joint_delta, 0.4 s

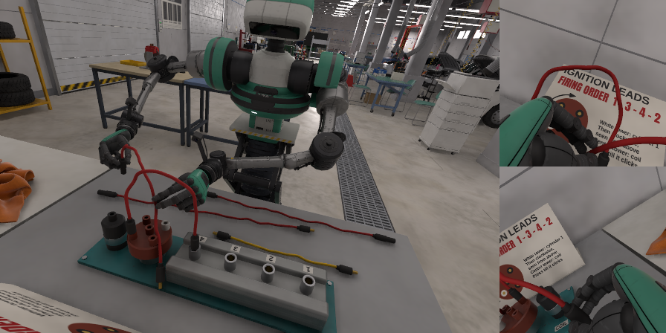R joints -51 74 26 114 46 4 97, 468 -336 140, 47 78 -40, 86 -52 0, 13, tips 16 33 124, 24 61 125, 6 61 125, -10 43 56, -22 42 51. L joints 58 11 -87 82 -37 -68 157, 602 -113 161, 74 -58 -33, -67 -62 -41, 3, tips 16 -34 126, 26 -51 126, 7 -54 127, -10 -40 66, -21 -39 60. Torso joints 285. Base. Camera 989 176 523, -86 -19 -48, -28 95 11

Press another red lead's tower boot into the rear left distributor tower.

R500500500500500500500487t503528488i497486495m499488495r500500500l501499501 L500500500501500500500497t500481494i496508497m499507495r500500497l500500498 B500500500
